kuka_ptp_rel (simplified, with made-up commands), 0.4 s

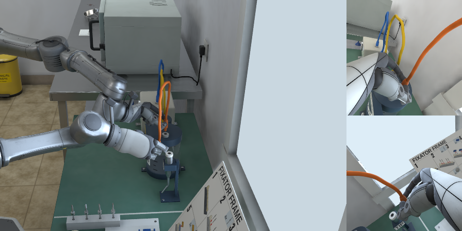R joints 70 57 -71 87 40 -32 125, 869 -196 247, 40 73 -55, 86 -51 -4, 2, tips 18 39 122, 18 66 123, 7 49 68, -11 47 60. L joints 97 5 -86 31 -139 85 -16, 871 -8 214, 84 1 -55, 3 -100 4, 1, tips 18 -41 122, 19 -67 124, 7 -49 67, -11 -47 60. Torso joints 673. Base. Camera 990 -1242 919, -7 88 -48, 99 10 4

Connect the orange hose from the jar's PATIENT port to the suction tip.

R: GRIP(0.0)
L: PTP_REL {A1 -0.68, A2 -1.05, A3 -0.14, A4 -1.65, A5 -0.37, A6 -0.65, A7 0.14}
L: GRIP(0.4)
